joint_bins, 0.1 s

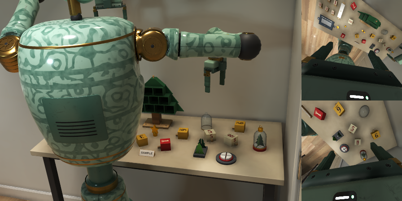R joints -5 84 -1 109 117 -103 -1, 329 -476 1076, -4 4 -100, 79 -61 -6, 110. L joints 128 1 -99 73 164 -114 108, 410 -43 1358, 0 0 -100, 0 -100 0, 110. Torso joints 474. Base. Camera -1073 -317 1633, 91 8 -40, 5 -99 -8

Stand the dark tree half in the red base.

124 109 132 129 113 122 117 255 128 128 128 128 128 128 128 255 128 128 128 128
